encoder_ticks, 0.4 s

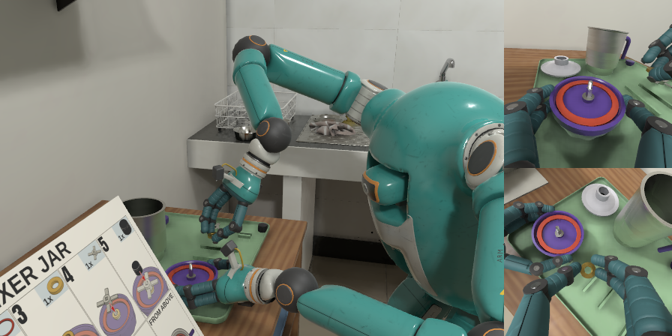R joints 134 46 -105 117 -114 66 -4, 522 -23 93, 56 4 -83, 33 -92 18, 16, tips 0 -18 145, 12 12 145, -12 17 147. L joints 52 56 -42 110 -135 17 -72, 573 58 38, 61 -75 -26, -76 -64 7, 96, tips 0 58 146, 12 -56 147, -12 -54 147. Torso joints 406. Base. Camera 669 868 533, -24 -92 -32, -97 25 0
3567,2572,856,3385,757,2800,1998,16,0,-18,145,12,12,145,-12,17,147,2637,2682,1574,3305,516,2237,1224,96,0,58,146,12,-56,147,-12,-54,147,406,0,0,2048

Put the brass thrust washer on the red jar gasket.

3538,2497,860,3225,738,2669,1800,0,0,-13,144,12,10,145,-12,9,144,2637,2682,1573,3304,517,2236,1223,81,0,32,146,12,-33,147,-12,-34,147,407,0,0,2048
